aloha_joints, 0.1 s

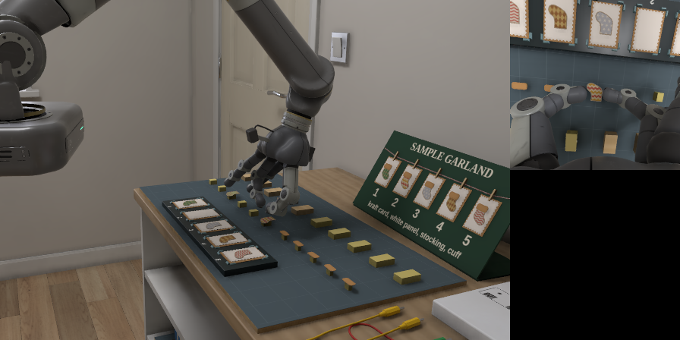R joints -30 49 -26 98 2 68 -133, 524 85 50, -33 -8 -94, -32 95 4, 23, tips 0 -25 158, 30 124 157, 0 21 161, -30 124 157. Torso joints 819. Base. Camera 334 -977 427, 15 95 -26, 99 -15 2
[-0.526, 0.857, -0.448, 1.719, 0.039, 1.195, -2.327, 0.15, 0.000, -0.025, 0.158, 0.030, 0.124, 0.157, 0.000, 0.021, 0.161, -0.030, 0.124, 0.157, 0.819, 0.000, 0.000, 0.000]

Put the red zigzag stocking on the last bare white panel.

[-0.525, 0.921, -0.440, 1.632, 0.016, 1.255, -2.315, 0.15, 0.000, -0.024, 0.158, 0.030, 0.124, 0.157, 0.000, 0.021, 0.160, -0.030, 0.125, 0.157, 0.820, 0.000, 0.000, 0.000]
